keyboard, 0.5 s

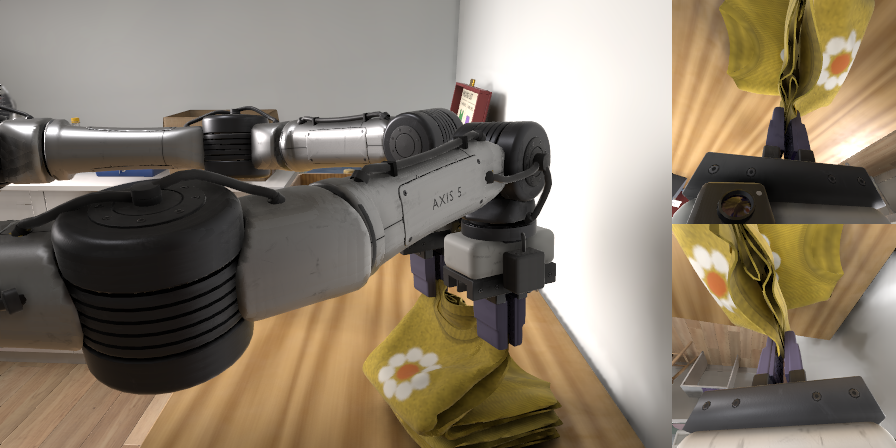R 163 268 474, 7 100 -7, 94 -4 34, 7. L 113 267 592, 7 100 -7, -94 4 -35, 5. Base. Camera 427, 0 31 95, 100 1 0

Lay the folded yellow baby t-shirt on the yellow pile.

R> d18 f25 w8 i1 l3 x1 L> d18 f25 w8 i1 l3 x5
